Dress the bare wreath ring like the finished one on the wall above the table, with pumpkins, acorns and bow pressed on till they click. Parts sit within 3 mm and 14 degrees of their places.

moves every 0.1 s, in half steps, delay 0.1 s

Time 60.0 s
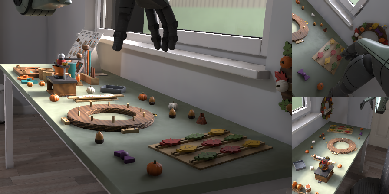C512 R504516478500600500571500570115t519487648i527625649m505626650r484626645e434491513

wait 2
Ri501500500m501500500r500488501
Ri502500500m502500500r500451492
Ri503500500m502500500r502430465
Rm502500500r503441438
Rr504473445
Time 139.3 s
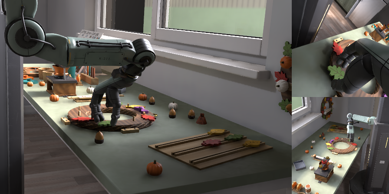C512 R478585562500600500424500565046t519524649i531588650m508589650r487548578e426518514

Rr500500502
hold
R500486498t500497500i500503500m500503500
R500458498500502500500
R509450476500512500500i500503500
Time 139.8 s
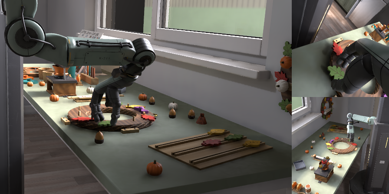C512 R479583562500600500425500566048t519523649i530590650m508590650r487548579e426518513

R524466437500530500500
R536482411498544500500
R540492405498548500500
R538498405498546500500
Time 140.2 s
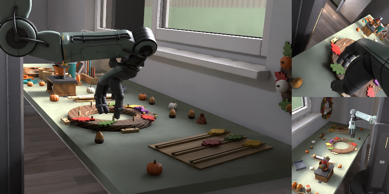C512 R484576547500600500443499582052t519521649i531592650m508592650r487548579e421518511

R540500405498546500500
R540502405498546498500
R540502401496548498500
R541500395496552500500
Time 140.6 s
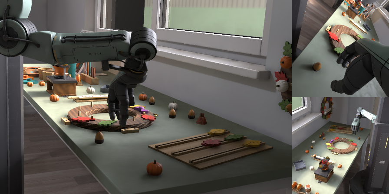C512 R493576526500600501476499597052t519521649i531592650m508592650r487548579e421518511

R545500391498554500500
R547500389498554500500
R547500387496556500500
R547500385496556500500
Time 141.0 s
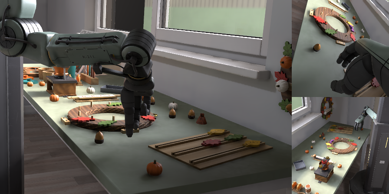C512 R503575502500600501517499599052t519521649i531592650m508592650r487548579e427518507

R545502385496556500500
R547500385496556498500
R541506399496550498500
R530518427498536500500
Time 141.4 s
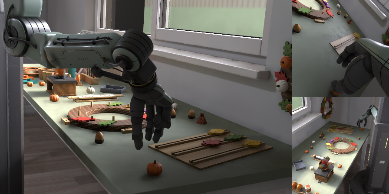C512 R513575477500600501556499583052t519521649i530592650m508592650r487548579e433517501

R517522456498522500500
R507512480
hold
hold
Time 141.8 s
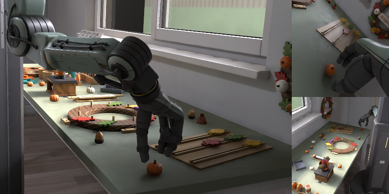C512 R516579469500600500567500574052t519521649i530592650m508592650r487548579e435517498

R502510516t501502500i500499500m500499500
R505518530t501503500
R503524528t501508499i500497500m500497499r500501499
R502528516t500501500i500498500m500498500r500501500
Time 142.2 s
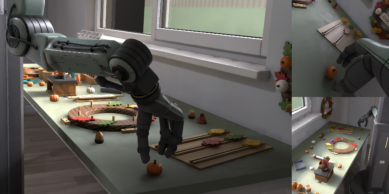C512 R517582473500600500567500574049t520523649i530591650m508591650r487548579e433517501

R500526508500500498500t500504500i500498500m500497500
R500524502t500497500i501500500m500500501r500500501
R500522500t500497500
R500518500m500501500
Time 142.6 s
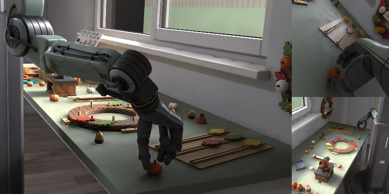C512 R517587475500600500567500574044t520525648i531589650m508589650r487549580e433517501

R500512500
Ri499500500
hold
hold
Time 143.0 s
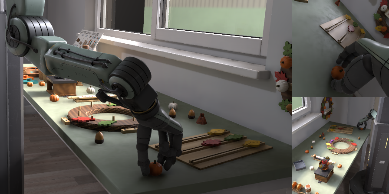C512 R517590475500600500567500574047t520523648i531589650m508589650r487549580e433517501

Rt500503500i500497500m500496500
Rt500505500i500496500m500495500
Ri500496500m500495500
Rt500504500i500496500m500495500
Rt500503500i500496500m500495500
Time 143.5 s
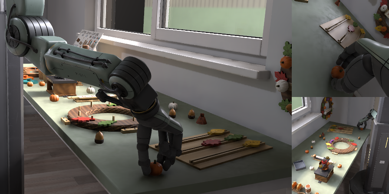C512 R517590475500600500567500574038t520527648i530585650m508584650r487549580e433517501

Rt500503500i500496500m500495500
Rt500499500i500496500m500500499
Ri500496500m500501500
Rt500504499i500499499m500497499
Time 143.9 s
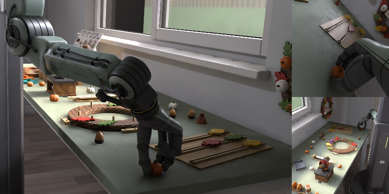C512 R517589475500600500567500574035t520527649i531581650m508582650r487549580e433517501

Rt501512498i500497499m500494499r500500497
Rr500500496
Rt501512498i499496499m499494498
Rt500512498i499495499m499493498r500500497
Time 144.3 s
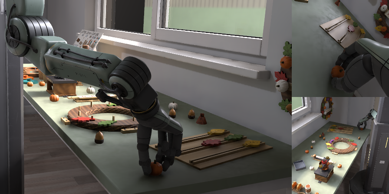C512 R517590475500600500567500574033t520529648i531581650m509581650r487549577e433517501

Ri499494499r500500497
Rt501513498m500492498r500500497
Rt501513497r500500497
Rt501514497r500501497
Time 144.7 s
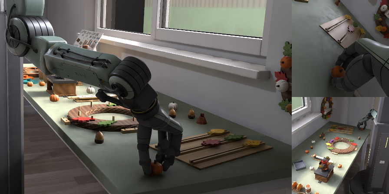C512 R517589475500600500567500574032t520529649i531580650m508580650r487549573e433517501

R500486500m500492497r500501497
R500462502i499494498r500501497
R501442520500504500500t501515496r500501497
R497432552500508500500t501516496i499493498m500491497
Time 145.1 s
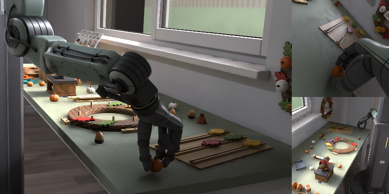C512 R517584476501600500567500574032t520530649i531580650m508580650r487550569e431517502

R496444582500510500500t501518496r500502499
R497470604500512500500
R497490614502514500500
R495500614502514500500
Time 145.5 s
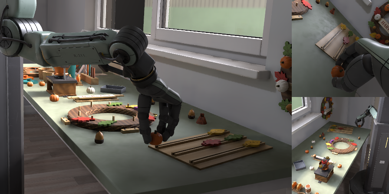C512 R517574495500600499573501568031t520530649i531580649m508580650r487552568e420518511

R495502612502514500500
R497500606502514498500
R497500602502512498500
R496502598502512498500
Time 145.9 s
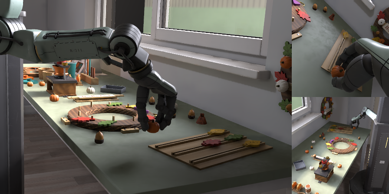C512 R516574519500600499580501559031t520530649i531580649m508580650r487552568e409518513

R496502594502512498500
R498500592502512500500
R498500592502512500500
R498500594502512498500
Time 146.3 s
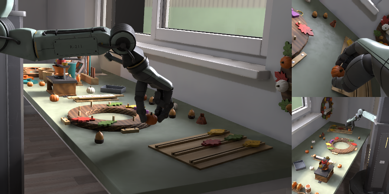C512 R515574540499600499586501552031t520530649i531580649m508580650r487552568e407518509

R496502596502512498500
R496500596502512500500
R496500598502512500500
R497500602502512500500
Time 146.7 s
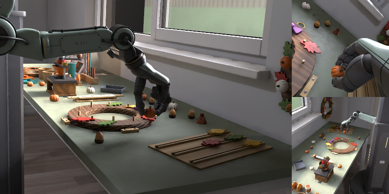C512 R514574561500600499590501543031t520530649i531580649m508580650r487552568e413518507

R497500608502512500500
R497500610502514500500
R496502596502512500500
R498504574502508500500
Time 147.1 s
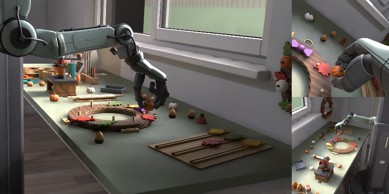C512 R513574585500600499594500534031t520530649i531580649m508580650r487552568e424518515

R497504544502506500500
R498502516
hold
hold
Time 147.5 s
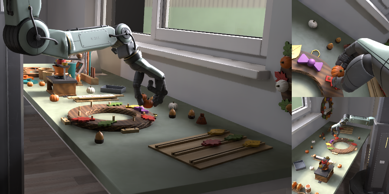C512 R513575593500600499595500530031t520530649i531580649m508580650r487552568e426518518

Rm499490496
hold
R494502500
R486508498
